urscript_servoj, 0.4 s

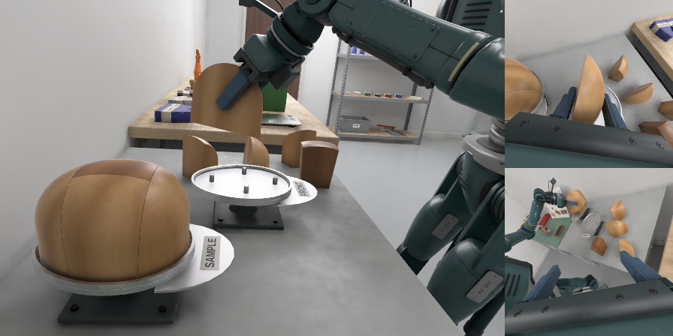R joints 0 56 32 143 -68 82 6, 299 -201 373, 30 77 -56, 77 -54 -34, 110. L joints 26 56 -19 112 -123 70 12, 530 307 236, 63 -22 -74, -32 -95 0, 46. Torso joints 467. Base. Camera 366 857 326, 21 -92 -34, -97 -25 7
servoj([-0.0077, 0.9850, 0.5523, 2.4885, -1.1890, 1.4300, 0.0988]) # right
rq_move(0) # right
servoj([0.4625, 0.9827, -0.3306, 1.9630, -2.1541, 1.2149, 0.2149]) # left
rq_move(148) # left
set_torso([0.467])
set_base([0.000, 0.000, 0.0000])

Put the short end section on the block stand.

servoj([-0.0085, 0.9842, 0.5537, 2.4890, -1.1889, 1.4308, 0.0988]) # right
servoj([0.3821, 1.0200, -0.3330, 1.9589, -1.9475, 1.1138, -0.0970]) # left
rq_move(171) # left
set_base([0.000, 0.000, 0.0002])
